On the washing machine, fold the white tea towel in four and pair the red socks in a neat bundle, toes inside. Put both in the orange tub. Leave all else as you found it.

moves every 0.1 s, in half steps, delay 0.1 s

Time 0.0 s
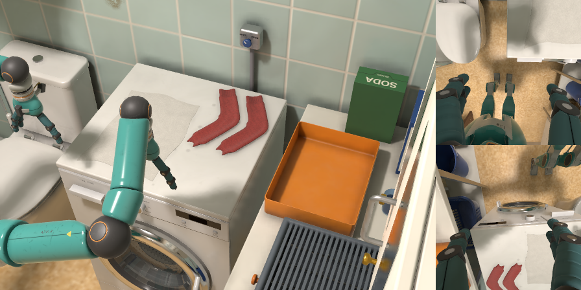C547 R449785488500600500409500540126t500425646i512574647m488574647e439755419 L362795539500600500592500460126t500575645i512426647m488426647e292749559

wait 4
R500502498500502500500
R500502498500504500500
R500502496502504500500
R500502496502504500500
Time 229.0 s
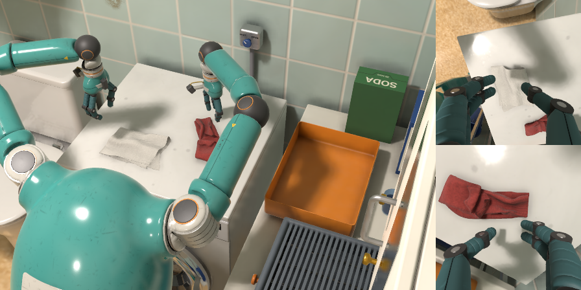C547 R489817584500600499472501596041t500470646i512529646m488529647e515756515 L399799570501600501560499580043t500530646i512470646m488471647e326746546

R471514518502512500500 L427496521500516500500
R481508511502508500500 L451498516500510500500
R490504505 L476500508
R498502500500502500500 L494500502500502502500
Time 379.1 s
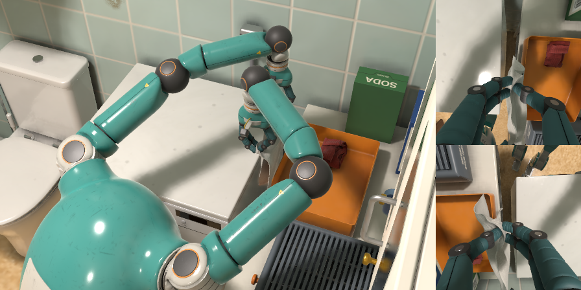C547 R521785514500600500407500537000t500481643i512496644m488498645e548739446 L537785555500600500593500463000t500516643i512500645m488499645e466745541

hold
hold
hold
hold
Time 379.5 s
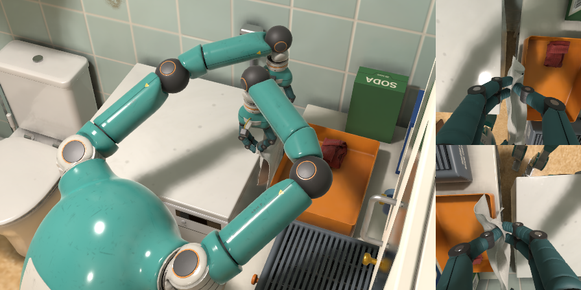C547 R521785514500600500407500537000t500481643i512496644m488498645e548739446 L537785555500600500593500463000t500516643i512500645m488499645e466745541

hold
hold
R504510498508502522500 L502508500504500504500
R508518493515502543500 L502516500506500506500
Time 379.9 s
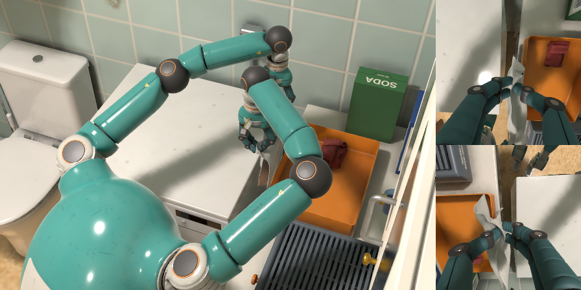C547 R520785514499600501407498537000t500481643i512496644m488498645e548739446 L537785555500600500593500463000t500516643i512500645m488499645e466745541

R513524491520502553500 L506522498507500508500
R510524493522500553500 L506522500507500508500
R508524493520500551500i500482489e540560443 L504520502509498507500
R506520494517502545500 L502516502506498506500
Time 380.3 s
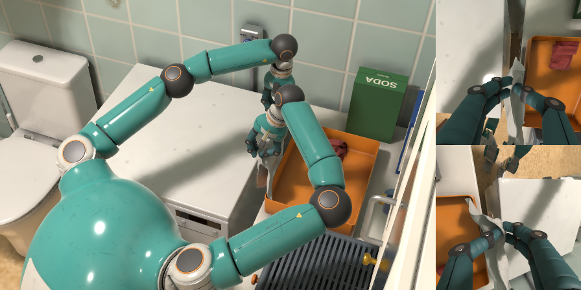C547 R522790513463592515415460534000t500481643i512497644m488498645e558751435 L538790555494600505593507463000t500516643i512500645m488499645e469747539

R504512496510502527500 L502508500504500504500
L500506502
R498502498500500502500
hold
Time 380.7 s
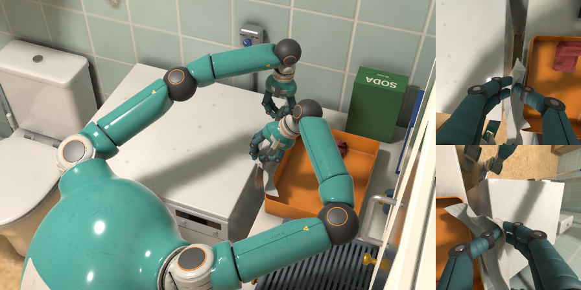C547 R522792513448583521423444532000t500481643i512497644m488498645e562759429 L538792554492599508592511463000t500516643i512500645m488499645e471748536

hold
hold
R500500498
hold
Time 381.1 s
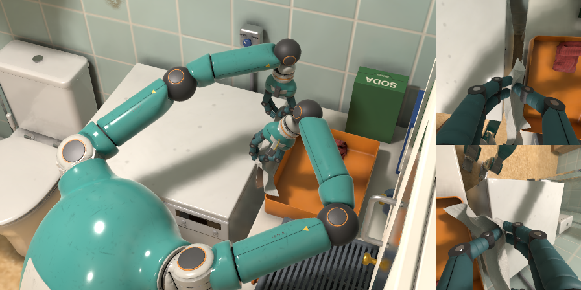C547 R522792513448583521423444532000t500481643i512497644m488498645e562759428 L538792554492599508592511463000t500516643i512500645m488499645e471748537

hold
hold
hold
hold
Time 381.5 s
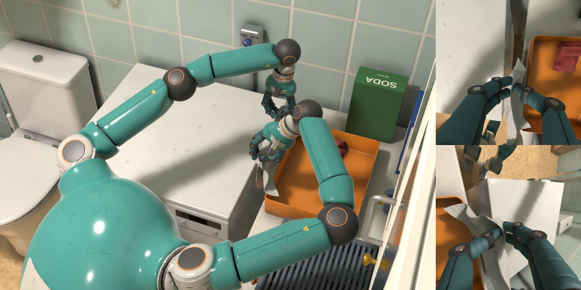C547 R522792513448583521423444532000t500481643i512497644m488498645e562759428 L538792554492599508592511463000t500516643i512500645m488499645e471748537

hold
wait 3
R496524498495500490500 L498520504500498498500
R492546501493498480500 L496544504498498498500
R488558503490498475500 L494558506496500498500
